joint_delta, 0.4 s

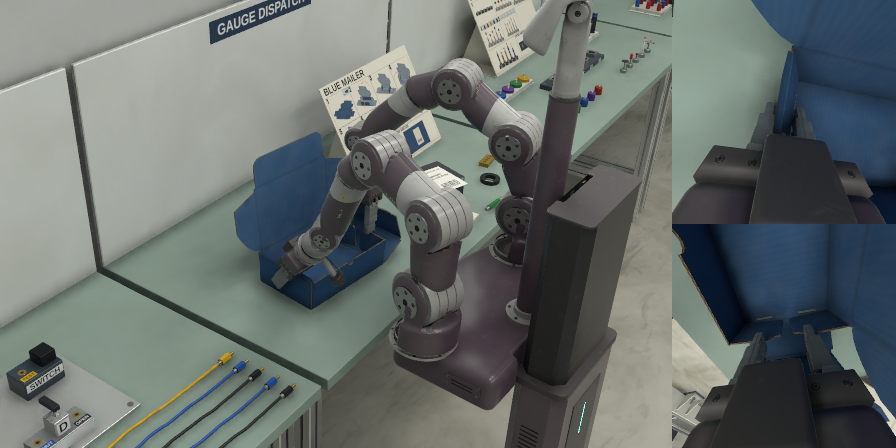R joints -10 15 30 92 0 44 -77, 441 -124 85, 0 0 -100, 100 -6 0, 55. L joints -14 -4 63 95 32 -11 -23, 475 109 38, 58 -4 -81, -6 -100 0, 28. Torso joints 634. Base. Camera -586 1309 1174, 52 -67 -53, -79 -62 2

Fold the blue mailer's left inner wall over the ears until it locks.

R500520467522499493501501 L511454577476382447604499 T496 B500500500
